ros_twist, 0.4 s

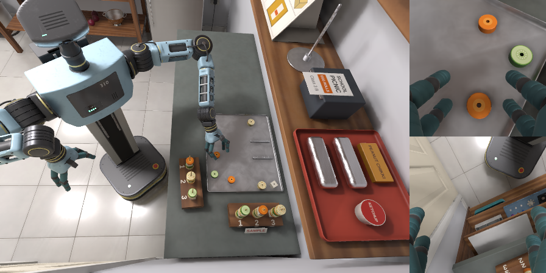R 302 -219 273, 0 0 -100, -39 92 0, 112, tips 19 -66 131, 19 66 131, -19 66 131, -19 -66 131. L 542 313 59, 64 -9 -77, -15 -99 -1, 59, tips 19 38 131, 19 -38 131, -19 -38 131, -19 38 131. Base. Camera 765 -105 1027, -31 38 -87, 68 73 8

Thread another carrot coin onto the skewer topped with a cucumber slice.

right_twist: {linear: {x: 0.000, y: 0.000, z: 0.000}, angular: {x: 0.00, y: 0.00, z: 0.00}}
right_gripper: {position: 0.112}
right_thumb: {thumb_x: 0.000, thumb_y: 0.000, thumb_z: 0.000}
right_index: {index_x: 0.000, index_y: 0.000, index_z: 0.000}
right_middle: {middle_x: 0.000, middle_y: 0.000, middle_z: 0.000}
right_ring: {ring_x: 0.000, ring_y: 0.000, ring_z: 0.000}
left_twist: {linear: {x: -0.001, y: -0.001, z: -0.018}, angular: {x: 0.00, y: 0.00, z: 0.00}}
left_gripper: {position: 0.057}
left_thumb: {thumb_x: 0.000, thumb_y: -0.006, thumb_z: 0.001}
left_index: {index_x: 0.000, index_y: 0.008, index_z: 0.000}
left_middle: {middle_x: 0.000, middle_y: 0.009, middle_z: 0.000}
left_ring: {ring_x: 0.000, ring_y: -0.009, ring_z: 0.000}
cmd_vel: {linear: {x: 0.000, y: 0.000}, angular: {z: 0.000}}
